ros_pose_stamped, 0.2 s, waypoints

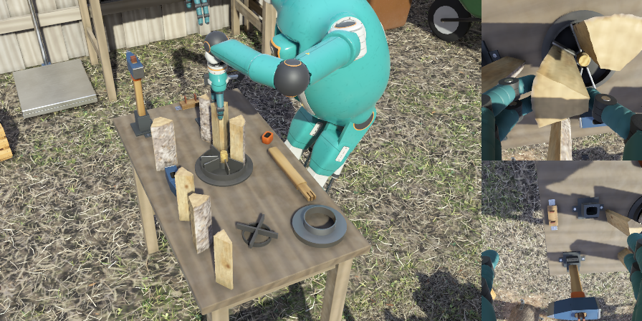R 386 -209 1112, 0 1 -100, 0 100 1, 126, tips 0 -75 146, 12 74 147, -12 74 147. L 437 113 922, -1 -1 -100, 27 96 -2, 42, tips 0 29 145, 12 -31 147, -12 -30 147. Base. Camera 944 1445 1879, -31 -71 -63, -91 40 -1
right_pose: {position: {x: 0.3858, y: -0.2091, z: 1.1124}, orientation: {x: 0.000, y: 1.000, z: 0.003, w: 0.002}}
right_gripper: {position: 0.1261}
right_thumb: {thumb_x: 0.0000, thumb_y: -0.0749, thumb_z: 0.1456}
right_index: {index_x: 0.0115, index_y: 0.0736, index_z: 0.1467}
right_middle: {middle_x: -0.0115, middle_y: 0.0736, middle_z: 0.1467}
left_pose: {position: {x: 0.4375, y: 0.1125, z: 0.9219}, orientation: {x: -0.137, y: -0.991, z: 0.008, w: 0.004}}
left_gripper: {position: 0.0422}
left_thumb: {thumb_x: 0.0000, thumb_y: 0.0292, thumb_z: 0.1448}
left_index: {index_x: 0.0115, index_y: -0.0307, index_z: 0.1465}
left_middle: {middle_x: -0.0115, middle_y: -0.0295, middle_z: 0.1466}
base: {forward: 0.0000, left: 0.0000, turn_left: 0.000}

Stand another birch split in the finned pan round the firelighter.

left_pose: {position: {x: 0.4374, y: 0.1126, z: 0.9102}, orientation: {x: -0.137, y: -0.991, z: 0.008, w: 0.004}}
left_gripper: {position: 0.0273}
left_thumb: {thumb_x: 0.0000, thumb_y: -0.0063, thumb_z: 0.1290}
left_index: {index_x: 0.0115, index_y: -0.0007, index_z: 0.1365}
left_middle: {middle_x: -0.0115, middle_y: -0.0005, middle_z: 0.1366}
